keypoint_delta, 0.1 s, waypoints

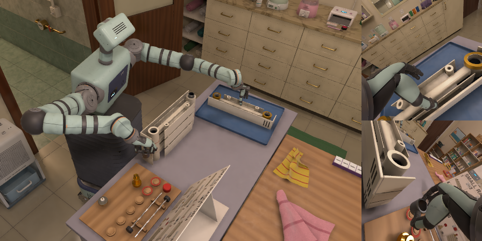R -108 980 811, 0 100 0, 100 0 -5, 17, tips 14 18 91, 14 57 92, 5 38 53. L 386 1037 1254, 17 96 -22, -51 -10 -86, 66, tips 13 0 104, 18 -79 106, 3 -79 105. Base. Camera 1968, 3 69 72, 100 -4 0

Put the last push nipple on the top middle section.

R507435525513499495484500506t501504498i501493497m500499501 L500500500498500496503501503t500501500i500500500m500500500 B500500500
